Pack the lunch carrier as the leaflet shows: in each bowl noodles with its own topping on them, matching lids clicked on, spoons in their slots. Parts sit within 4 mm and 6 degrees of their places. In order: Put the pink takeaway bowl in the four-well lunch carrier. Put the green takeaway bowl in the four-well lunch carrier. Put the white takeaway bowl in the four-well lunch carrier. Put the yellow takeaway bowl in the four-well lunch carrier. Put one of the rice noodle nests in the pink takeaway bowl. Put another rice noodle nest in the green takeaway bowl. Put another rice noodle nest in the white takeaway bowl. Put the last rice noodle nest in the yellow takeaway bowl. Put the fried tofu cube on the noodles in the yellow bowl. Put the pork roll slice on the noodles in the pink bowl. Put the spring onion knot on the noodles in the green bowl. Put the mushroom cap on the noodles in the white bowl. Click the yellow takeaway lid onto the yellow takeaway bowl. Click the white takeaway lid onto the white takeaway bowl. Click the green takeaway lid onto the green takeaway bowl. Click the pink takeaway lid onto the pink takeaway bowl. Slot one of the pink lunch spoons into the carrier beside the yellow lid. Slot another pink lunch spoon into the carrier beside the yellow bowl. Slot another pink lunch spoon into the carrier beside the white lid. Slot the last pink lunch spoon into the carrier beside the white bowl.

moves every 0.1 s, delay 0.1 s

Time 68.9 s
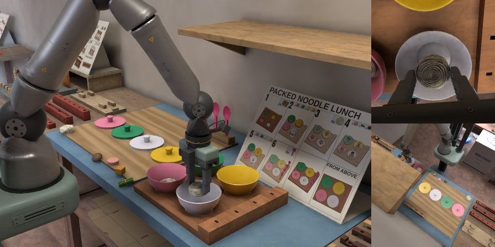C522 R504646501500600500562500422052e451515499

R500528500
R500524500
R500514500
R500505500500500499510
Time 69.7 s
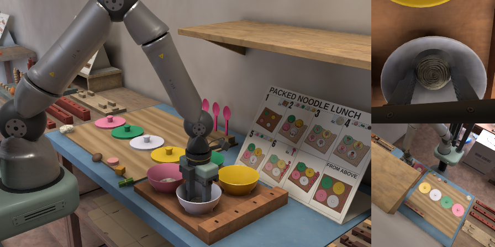C522 R505657501499600499562500422053e458521500

hold
hold
hold
R500491500
R499480502
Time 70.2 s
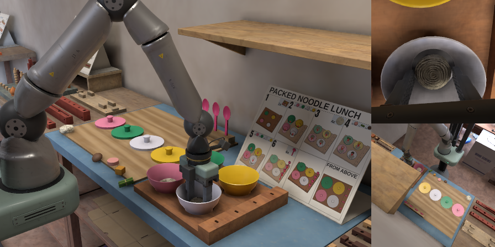C522 R505655501499600499562500422057e457520500

R493470507
R486465515500500500513
R477471526
R469482535
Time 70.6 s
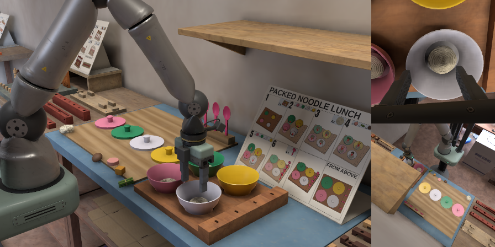C522 R498642507500600499562500422070e445511503

R466491539
R464495540
R464498541
R464500541
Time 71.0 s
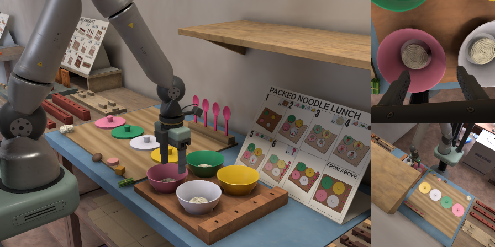C522 R483639525500600499562499422070e434506510

R464501540
R465501540
R464501541
R464501541
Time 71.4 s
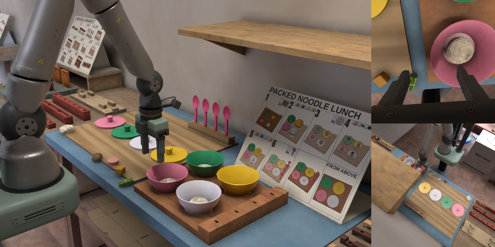C522 R467639543500600499562499422070e427504517

R464501540
R465501540
R464501540
R464501540
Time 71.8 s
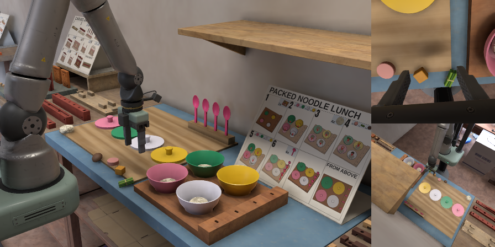C522 R451640561500600499562499422070e420505525

R464501540
R464502540
R465502541
R465501541
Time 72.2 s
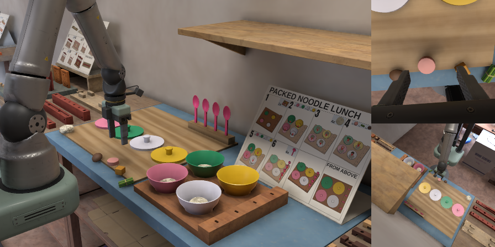C522 R435640579500600499562500422070e415507534

R464501540
R464501540
R464501540
R464501540
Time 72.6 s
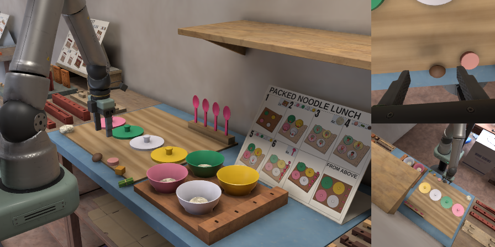C522 R417641600500600499562500422070e408511544

R465501541
R465502541
R464502540
R464501540
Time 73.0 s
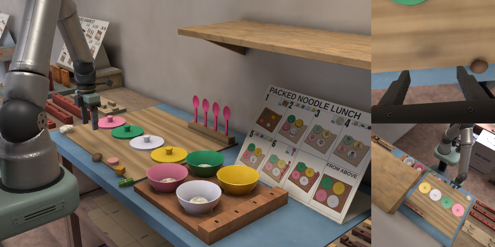C522 R404642615500600499562500422070e401517554

R465502540
R465503540
R464503540
R464505540
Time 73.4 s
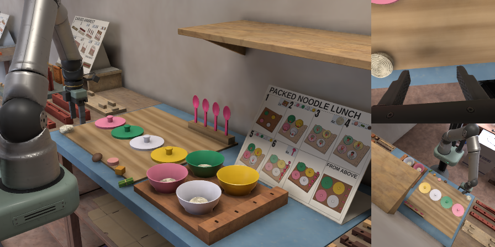C522 R388642633500600499562500422070e394526565

R466510539
R470514535
R478516526
R486515516501500500500
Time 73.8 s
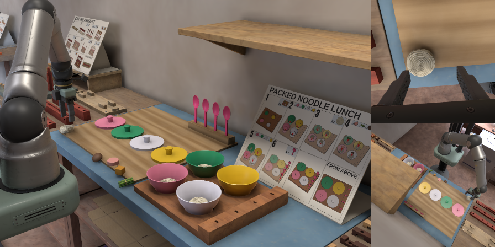C522 R375648648500600499562499422070e387539575

R494509507
R498503502
hold
hold
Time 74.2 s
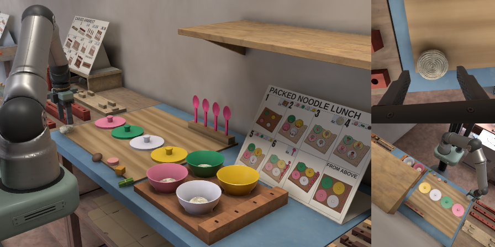C522 R373650650500600500562500422070e385541576

R500508500
R500516500
R500519500
R500515500
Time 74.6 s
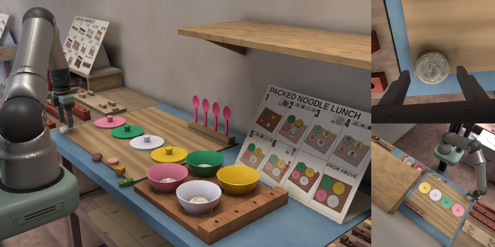C522 R373656650500600500562500422070e385544578

R500508500
R500503500
hold
R500500500500500500478
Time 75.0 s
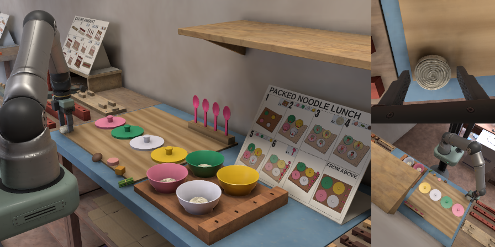C522 R373658650500600500562500422070e385546579

hold
hold
hold
hold
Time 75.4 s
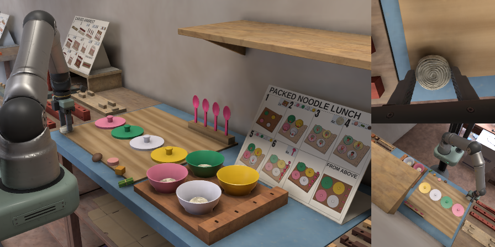C522 R373658650500600500562500422052e385546579

hold
R502489499500500500495
R506478496
R518475486
R529478476
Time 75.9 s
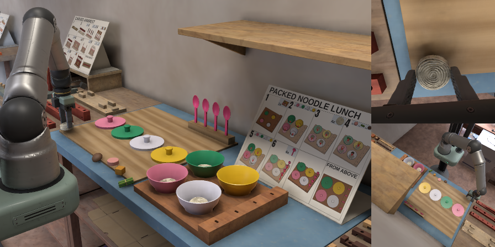C522 R375652649500600500562500422052e387539575

R538484470500500500500
R541489468
R542493468
R543494467
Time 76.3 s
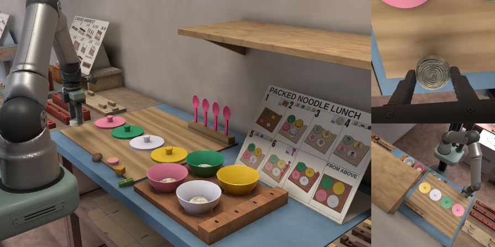C522 R392646636500600501562501422052e397527566

R543496466
R543496466
R542496467
R542496467
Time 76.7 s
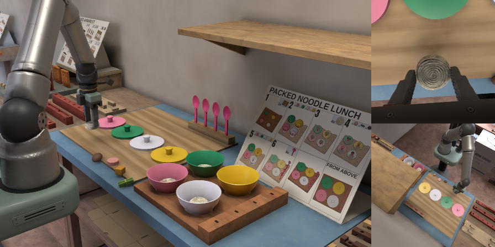C522 R411644621500600501562501422052e406519557

R543496467
R543496467
R542497467
R542497467
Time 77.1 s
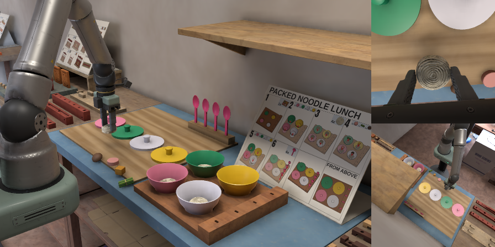C522 R430642606500600500562500422052e415514548

R543496467
R543496467
R543496467
R542497467
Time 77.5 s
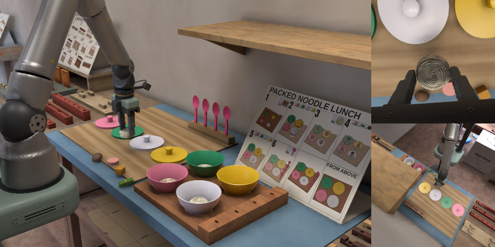C522 R449641591500600500562500422052e423512539

R542497467
R543497467
R543497467
R543496467
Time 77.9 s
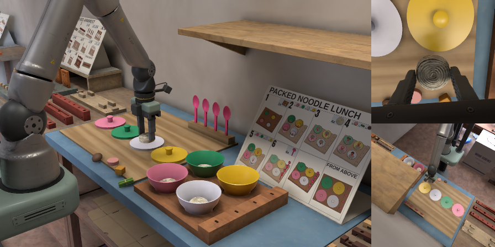C522 R468639576500600500562500422052e431511531

R543496467
R543497467
R543498467
R542497466
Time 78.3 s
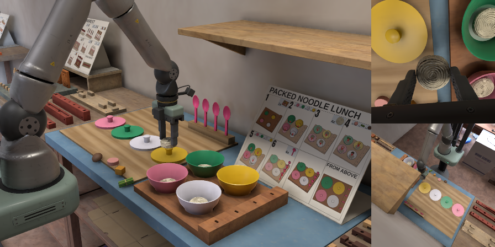C522 R487638561500600500562500422052e439512524

R542497466
R542497467
R543498468
R543499467
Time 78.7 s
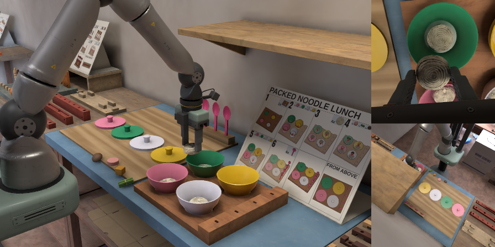C522 R508636544500600500562500422052e448516518

R543500467
R542502467
R540507469
R537513472
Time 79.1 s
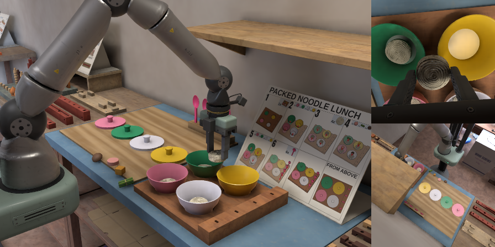C522 R524637532500600500562500422052e458522512

R526518480
R513518489
R505511496
hold
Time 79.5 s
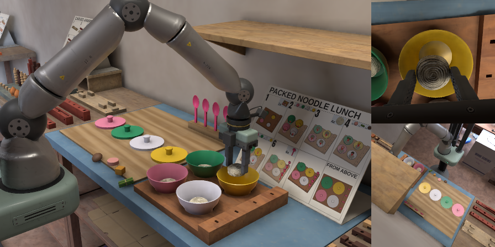C522 R534644524500600500562500422052e465529510

hold
hold
R500512500
R499524500
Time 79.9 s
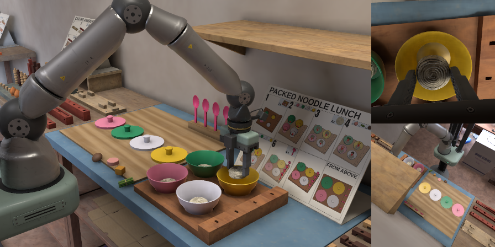C522 R534646524500600500562500422052e466530510

R500528500
R500524500
R500514500
R500505500501500500510
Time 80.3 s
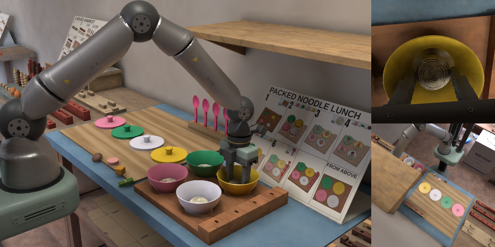C522 R534656524500600500562500422052e470535511

R500501500501500500505
hold
hold
hold
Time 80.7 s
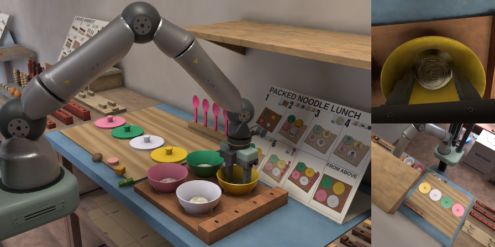C522 R534657524500600501562501422057e470535510

hold
R500491500
R498481501
R491471503
R483466506499498500485
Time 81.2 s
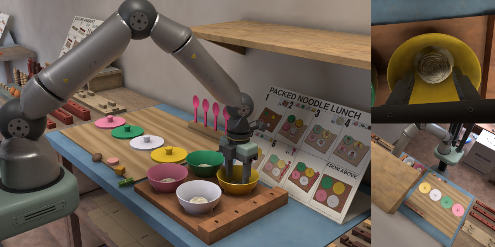C522 R532649524500600501562501422057e466530510

R471472510499496500500
R459483514500494500500
R453492516500492500500
R451498517500491500500
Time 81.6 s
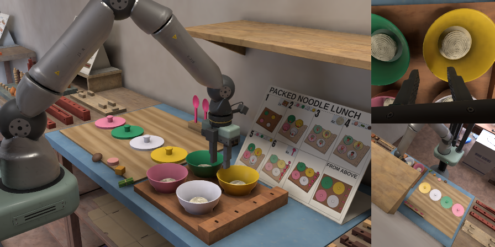C522 R516640530501600500569500428042e454518511

R452502517500491501500
R451503517500491501500
R451503518500491500500
R451502518500491500500
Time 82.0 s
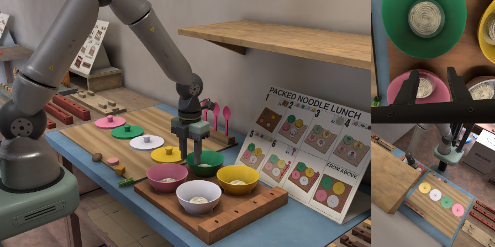C522 R494642538501600500579500438042e443512514

R451501517500491501500
R451500517500491501500
R451501517500491500500
R452502517500492500500
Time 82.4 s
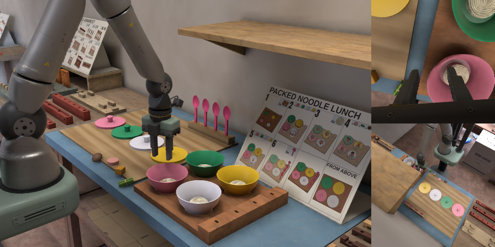C522 R472642546501600500586500450042e433507517

R452504517500492501500
R452508517500492501500
R455512516500493500500
R459516515500495500500
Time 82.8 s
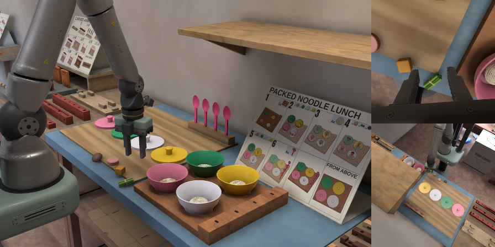C522 R451645553501600500592500460042e426506522

R469517511
R481515507500499501500
R492509503
hold
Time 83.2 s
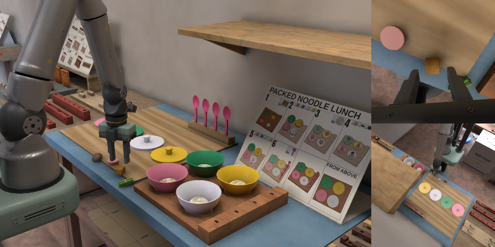C522 R442652557500600500593500462042e425508530

hold
hold
R500509500
R500519499
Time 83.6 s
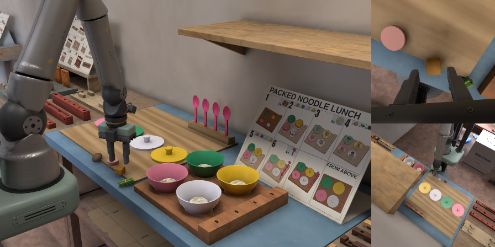C522 R442654557500600500593500462042e427509531

R500521499
R500517499
R500509500
hold
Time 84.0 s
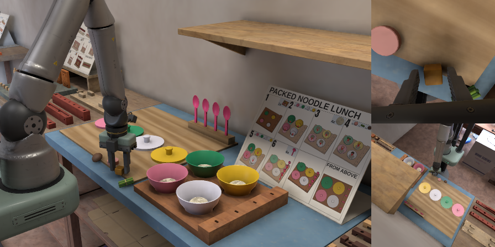C522 R442660557500600500593500462042e431514537

R500500500
R500500500500500499479
hold
hold
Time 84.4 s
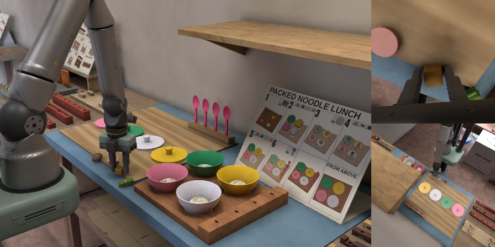C522 R442660557501600500593500462025e430514538

hold
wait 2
R502489499
R506477498500501500500
R520470493500502500500
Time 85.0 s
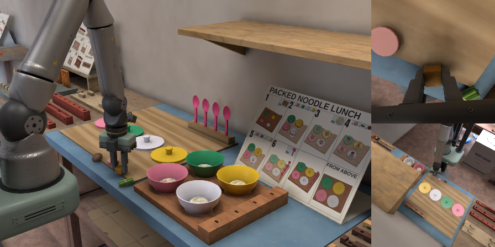C522 R443657556501600500593499462025e428510533

R535470489500504501500
R544474485500506501500
R548479484500508500500
R550484484500509500500
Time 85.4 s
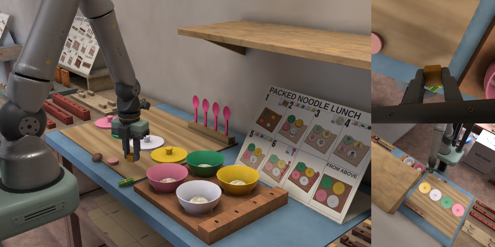C522 R458645551500600501590500456025e430506519

R551489483500509500500
R552494482499509500500
R552498482499510499500
R552500482500510499500
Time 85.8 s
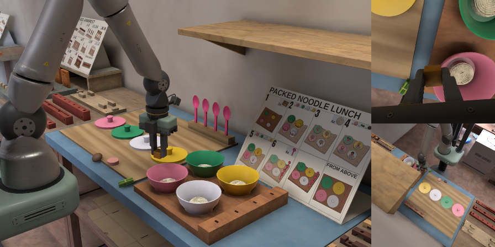C522 R481640543500600500582500443025e438509515

R552500481500509499500
R553500481500510500500
R553500482500510500500
R552499481500509499500
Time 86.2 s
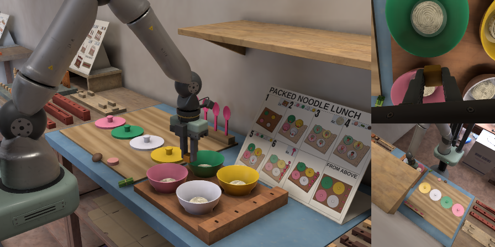C522 R504640535499600500573500431025e450516512

R551499481500509499500e526518490
R550503482500507499500e528521490
R547509483500505499500e528524494
R532515488
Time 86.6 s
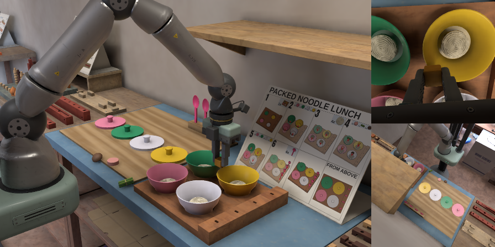C522 R527641526500600500564500423025e462525508

R517517494500501500500
R507511498
hold
hold
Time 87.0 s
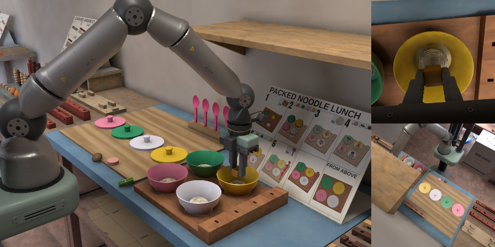C522 R534647524500600500563500422025e466530508

hold
R500507501501500499500
R500514500501501499500
R500516500
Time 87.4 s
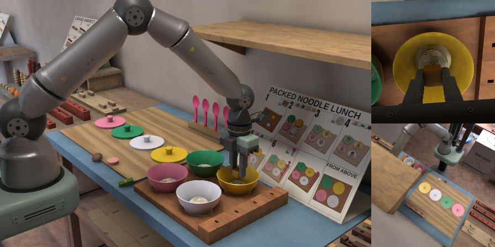C522 R534650524501600501562500422025e467531508

R500513500
R500508500
R500504500500500500512
hold
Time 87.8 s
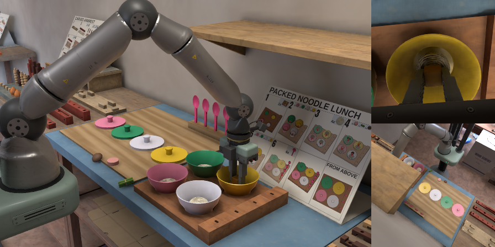C522 R534654524501600501562500422035e469533508

hold
hold
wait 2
R500490500
R498481501
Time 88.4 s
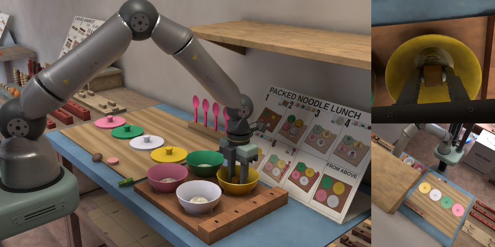C522 R534653524501600501562500422037e468532508

R489475505
R479475511500500500519
R466482517
R457492521
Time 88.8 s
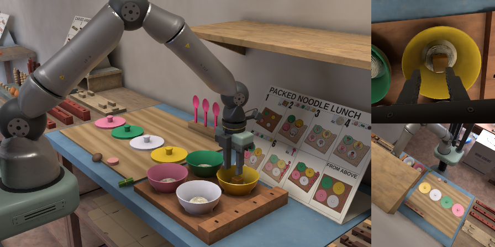C522 R527643527501600501562500421055e459523510

R453498523
R452500523
R453501523
R453501524499499501500
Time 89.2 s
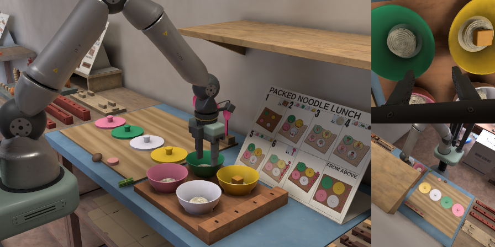C522 R506642538501600501562500421056e448515515

R453500524
R453499523500500501500
R453500523
R453501523
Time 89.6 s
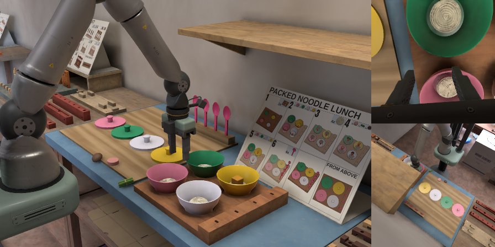C522 R486642548501600500562500422056e438510520

R453502524
R453502523
R453504523
R453504523
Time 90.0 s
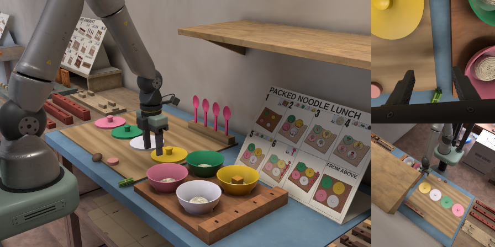C522 R465643558501600500562500422056e428507526

R454506524
R454508524
R456512522
R460515520
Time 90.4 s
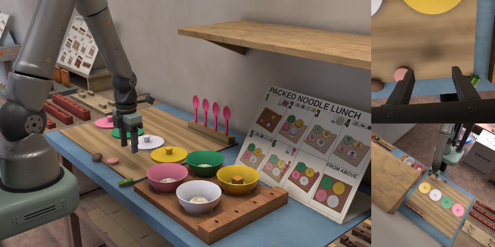C522 R444646569501600500562500422056e420508534

R471516514
R482515509
R492509504
hold
